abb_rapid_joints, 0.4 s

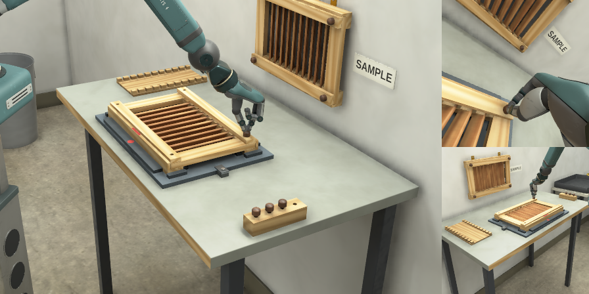R joints 66 51 93 -3 0, 331 -579 69, 1 -2 -100, 40 -92 2, 0, tips 15 39 124, 17 50 125, 6 44 68. Torso joints 749. Base. Camera -1109 -831 763, 87 19 -46, 23 -97 1
MoveAbsJ [66.3,51.4,93.5,-2.8,0.0], vmax, fine, tool0;
g_MoveTo 0.0;
Set_thumb [14.8,39.4,123.6];
Set_index [17.2,50.1,124.6];
Set_middle [6.1,43.8,68.1];
Set_torso [749.0];
Set_base [0.0,0.0,0.0];

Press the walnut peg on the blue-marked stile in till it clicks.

MoveAbsJ [66.3,50.1,94.2,-1.3,-0.1], vmax, fine, tool0;
Set_thumb [15.7,46.7,121.5];
Set_index [18.2,45.2,123.6];
Set_middle [6.1,43.8,70.0];
Set_torso [747.9];
Set_base [0.2,0.0,0.0];
